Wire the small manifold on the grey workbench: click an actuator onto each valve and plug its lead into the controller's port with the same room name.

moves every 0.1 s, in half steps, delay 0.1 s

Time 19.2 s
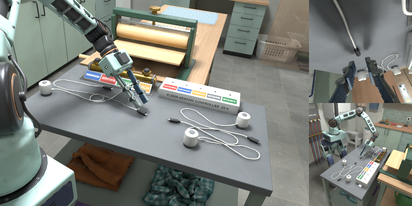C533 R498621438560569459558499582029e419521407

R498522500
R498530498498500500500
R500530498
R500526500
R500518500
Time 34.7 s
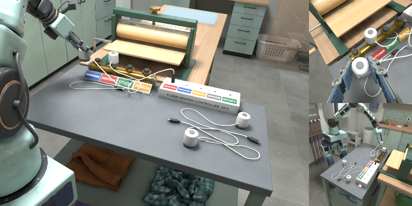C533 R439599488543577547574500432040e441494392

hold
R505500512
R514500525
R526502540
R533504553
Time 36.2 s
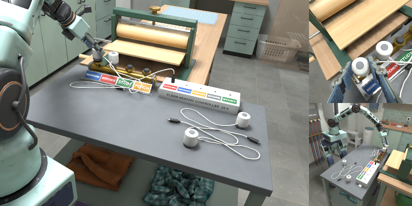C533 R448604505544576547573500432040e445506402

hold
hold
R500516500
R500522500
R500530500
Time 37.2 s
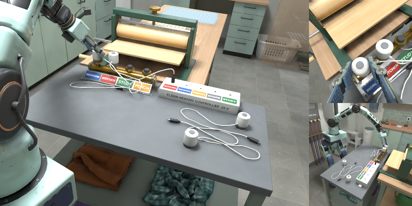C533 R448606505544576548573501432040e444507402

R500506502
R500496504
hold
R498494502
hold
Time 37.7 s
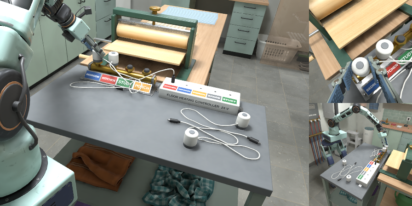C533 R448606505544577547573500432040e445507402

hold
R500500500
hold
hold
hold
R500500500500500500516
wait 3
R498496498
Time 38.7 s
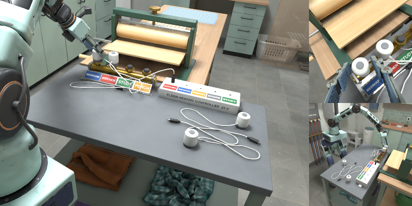C533 R448606505544577547573500432056e445507402

R493486495
R487478489498496498500
R482474482491490493500
R478476478485480485500
R478486474476468478500
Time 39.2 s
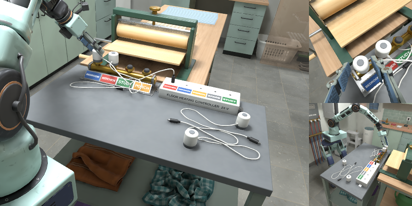C533 R446601503544577547576497435056e444504400

R478498474469458473488
R482510478463452467500
R484518479459450466472
R484522481457448466500
R486522481457448468484
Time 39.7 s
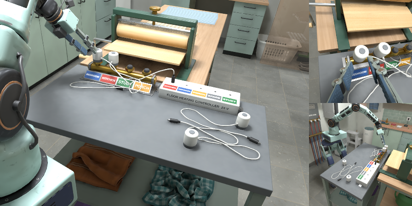C533 R440602496547578541588460474034e442504400

R486524483457446468500
R487524485457446470500
R486526483455446470500
R488526483455448472500
R489528485453448472500
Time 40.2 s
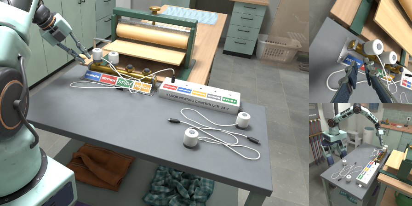C533 R437608491552578535569437537018e440509403

R489528487453446472500
R489528485451446474500
R491526487452448476500
R491528489452446476500
R491532489452446478500
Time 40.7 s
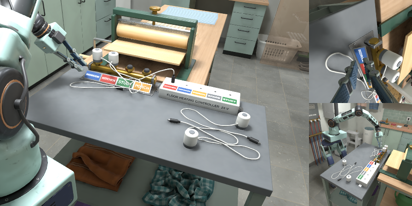C533 R434615487557577527523453585018e437516407

R493530491452450480500
R495528492456454482500
R495524494462462485500
R498516496473472488500
R500508500485486493500
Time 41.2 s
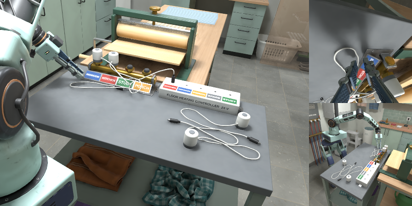C533 R432623485561576521476492597018e435524411

hold
hold
R500510498500500502500
R500520496
R500524498
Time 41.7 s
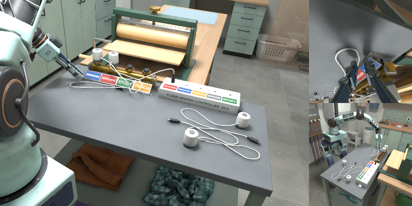C533 R432625485562576520470499595018e434526411

R500520500
R500512500
hold
hold
R500506500500500500491
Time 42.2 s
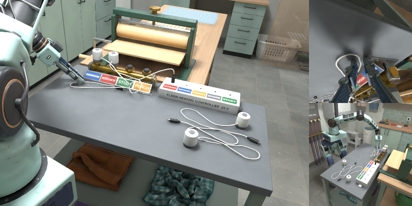C533 R432628485561576520470499595018e434528412

R500506500500500500491
R500506500500500502492
R500504500500500502492
hold
hold
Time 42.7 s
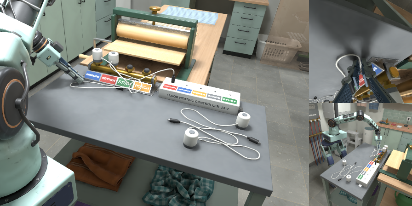C533 R432629485561576521470499595008e434528412

hold
hold
hold
hold
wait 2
R495500494500498500500
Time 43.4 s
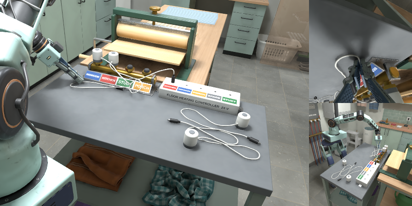C533 R432629485561576520470499595003e434528412

R493496489500496500500
R486490477500496500500
R479484468500494500500
R472484454498492500500
R469486449498492500500
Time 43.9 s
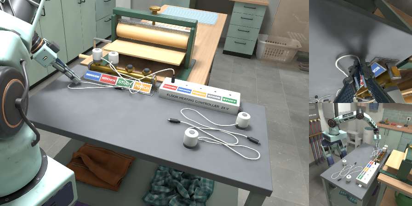C533 R429627480560576523466498594003e434523410

R469490447500490500500
R467494447500490500500
R465496445498490500500
R465498445498492500500
R467500445498492500500
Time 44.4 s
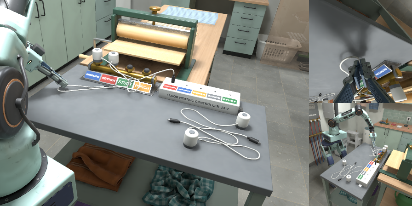C533 R420625465558576529457499590003e432513406

R467504445498490500500
R467506449500490500500
R470508453500492500500
R474512460500494500500
R481512472500494500500
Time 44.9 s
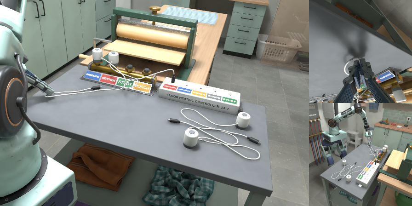C533 R411626451555577534449498586003e428509402

R493508485
R497502494
hold
hold
hold
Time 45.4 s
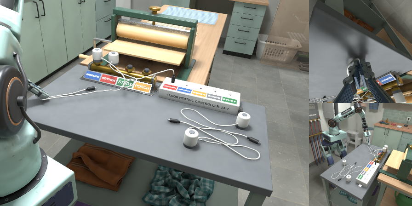C533 R409627447554577535447498585003e426509402

R500500500500500500515
hold
hold
hold
hold
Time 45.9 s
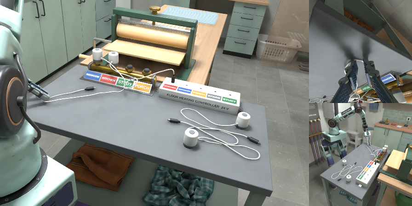C533 R409627447554577535447498585018e426509402

hold
R498496498
R491488495
R494474497500500498500
R504462502
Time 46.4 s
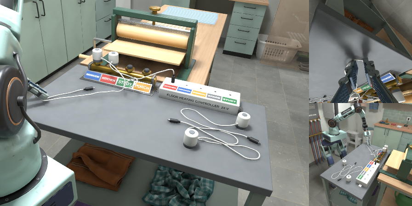C533 R408626446554577535447498585018e426508401

R526458518502500496506
R553460535504500496500
R577470549503500494511
R596482559503498492500
R600496563503498492500
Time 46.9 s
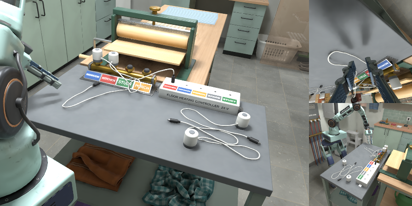C533 R421616455557573537447499585029e432502398

R598510561505498493500
R585522554505498493500
R566528542503500494500e526530520
R541524526502500496500
R517512510
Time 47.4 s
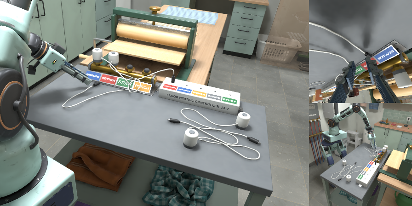C533 R443620469561568539446500584029e441505401

R502502502
hold
hold
R502500504500494500500
R505498508500488500500
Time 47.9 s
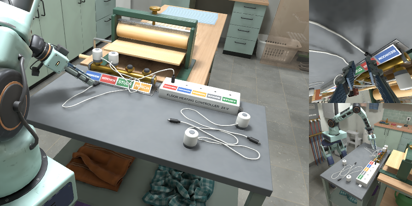C533 R444621470561568540445500584029e442507402

R509496515500480502500
R512496523500472502500
R515496527500466502500
R513498527500464500500
R512502523502468500500
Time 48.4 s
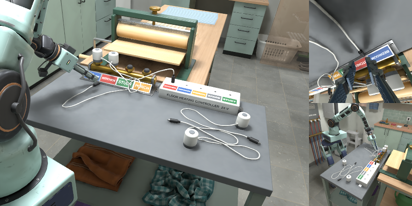C533 R447620475550568554427499568029e447503399

R510506519502474500500
R505504510502484500500
hold
hold
hold
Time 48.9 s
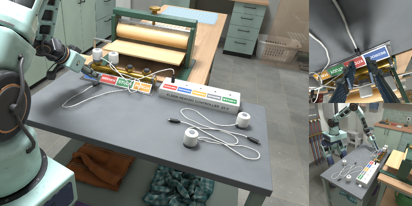C533 R449621479541567562417499555029e452501397

R500506500
R500512500498500498500
R500522500
R502528500
R502528500
R500524500
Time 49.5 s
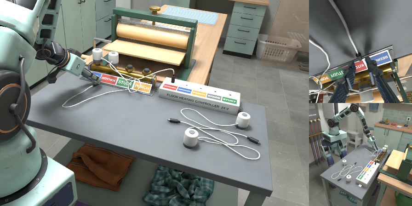C533 R449625479541568561417500555029e451504399

R498518500
R500512500
hold
hold
hold
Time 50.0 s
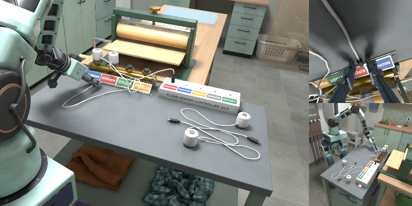C533 R449628479541567562417500555029e451507401

R500506500498502500471
hold
hold
hold
hold
hold
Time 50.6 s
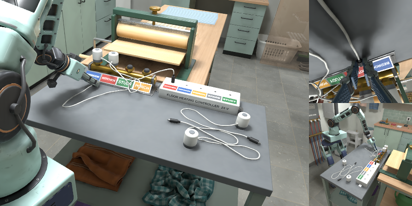C533 R449629479541567561417500556013e451507402

hold
hold
R503494490503504506500
R504482482507512511500
R507458471512520521500e523464470
R512442461517530529500e532448455
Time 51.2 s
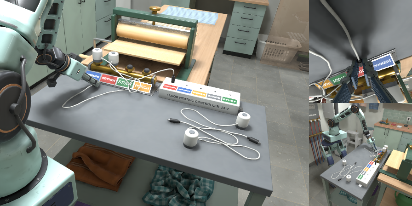C533 R449627477541567561419495559013e452505400

R526428453522538538500
R538424450526542542500
R554426453526544544500
R569430460526546546500
R579438469524546544500
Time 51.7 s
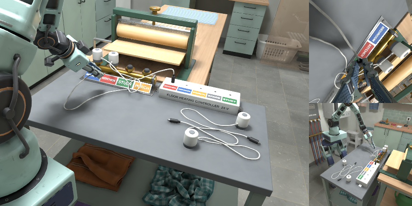C533 R458609465538569562452457577013e461488382

R590444474524546544500
R594454479524546544500
R599460483524546546500e530478431
R599466489524546544500e533488441
R604470492524546544500e536496451
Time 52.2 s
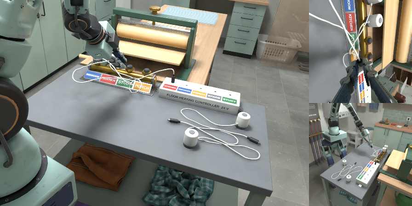C533 R482594458534570562510432572013e469477360

R604478496522546544500e541504462
R608486500522546544500e548510471
R605494506522546544500e554520481
R605502510522546544500e557526491
R606512516522548544500e556534503
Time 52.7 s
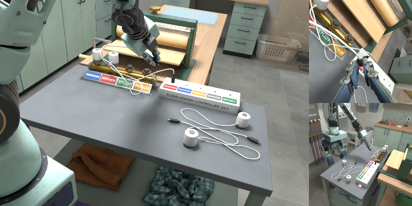C533 R511589457531572563565436541013e480479350

R600522521520546544500e554540515
R591534526520546544500
R581544533520548544500e555554531
R563550534518546543500e559560525
R547552534516542541500e560564517
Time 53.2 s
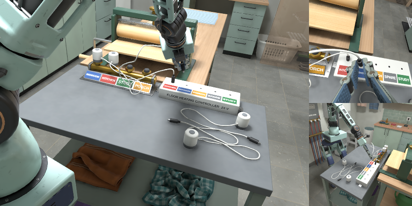C533 R537597464527572564595468495013e495490356

R535544527513536535500e547554514
R522534520511530527500
R509516513507516515500
R500504504502504504500
hold
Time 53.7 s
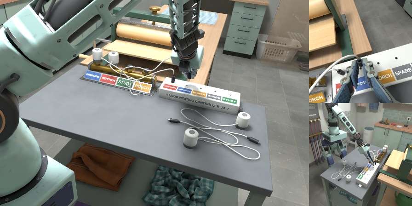C533 R545607470525573564594499465013e505502360

R498500500
hold
hold
R496508500
R492516503e495504513
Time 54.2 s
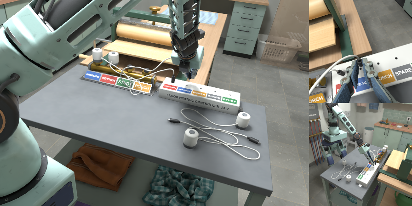C533 R545607470525573564594499465013e504502360

R492524503e503512510
R492526501e520522496
R494524501e527526489
R498520500e525524488
R500514500500500502500e519520490
